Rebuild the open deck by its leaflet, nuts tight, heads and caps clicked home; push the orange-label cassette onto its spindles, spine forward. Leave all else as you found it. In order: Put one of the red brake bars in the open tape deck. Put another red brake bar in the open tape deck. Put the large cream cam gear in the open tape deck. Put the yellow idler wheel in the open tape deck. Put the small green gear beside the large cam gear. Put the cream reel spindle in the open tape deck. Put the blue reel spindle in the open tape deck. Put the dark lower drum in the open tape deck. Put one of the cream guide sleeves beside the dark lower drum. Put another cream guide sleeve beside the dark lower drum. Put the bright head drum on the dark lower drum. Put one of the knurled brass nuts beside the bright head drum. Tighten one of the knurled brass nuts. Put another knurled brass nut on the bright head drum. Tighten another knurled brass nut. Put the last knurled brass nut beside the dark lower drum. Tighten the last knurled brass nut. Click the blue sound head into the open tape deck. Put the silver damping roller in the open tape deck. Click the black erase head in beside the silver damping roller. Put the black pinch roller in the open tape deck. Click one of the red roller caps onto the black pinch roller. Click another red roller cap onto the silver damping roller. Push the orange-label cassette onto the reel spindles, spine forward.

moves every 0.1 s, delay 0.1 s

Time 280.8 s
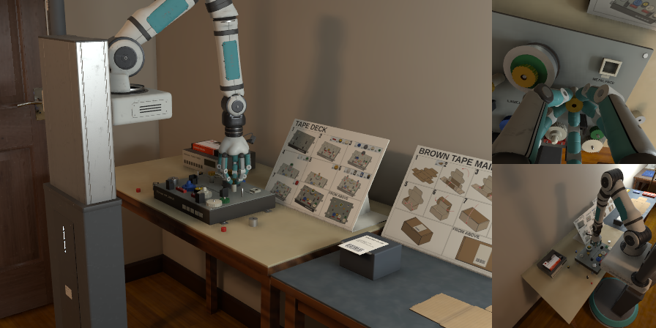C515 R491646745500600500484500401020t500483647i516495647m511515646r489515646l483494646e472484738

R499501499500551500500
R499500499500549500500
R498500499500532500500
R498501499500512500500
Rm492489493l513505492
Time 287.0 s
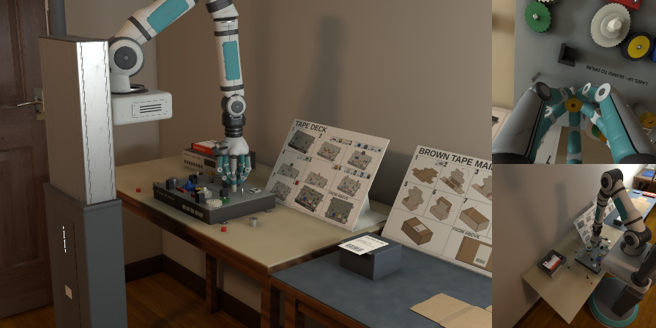C515 R491647745500600500509500600019t500482646i517495646m510514646r491515646l482495646e472484738

R499499499500552500500
R499499499500552500500
R499499499500552500500
R499499499500552500500
R499499499500552500500
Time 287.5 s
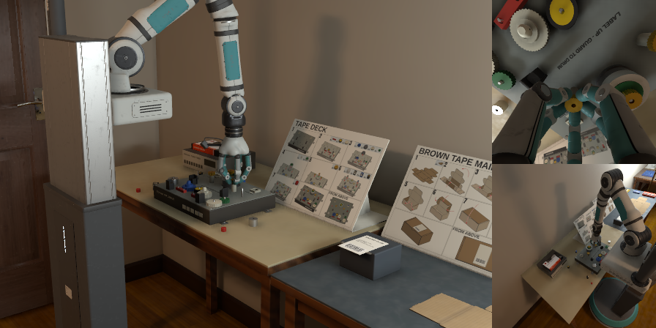C515 R491647745500600500588500547019t500482646i517495646m510514646r491515646l482495646e472484738

R499499499500552500500
R499499499500552500500
R499499499500552500500
R499499499500552500500
R499499499500552499500
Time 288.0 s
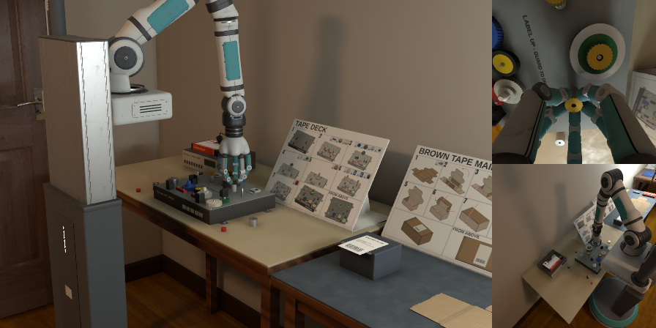C515 R491647745500600500588500452019t500482646i517495646m510514646r491515646l483495646e472484738

R499499499500553499500
R499499500500553500500
R499499500500552500500t500509495i488502494r505488493l512505493
R499499499500552500500
R499499499500552500500
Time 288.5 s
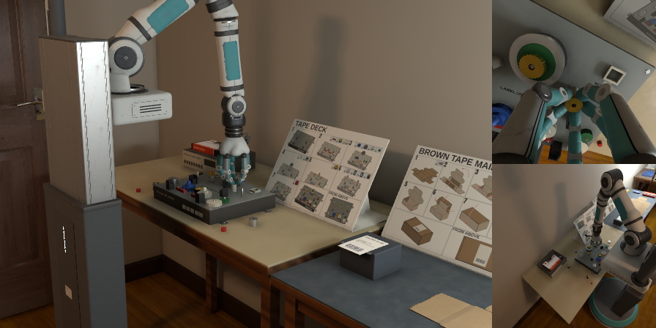C515 R491647744500600500507500400019t500482646i517495646m511514646r491515646l483495646e472484738

R499499500500552500500
R499499500500552499500
R499499500500551499500
R499499500500536500500
R499499499500515500500
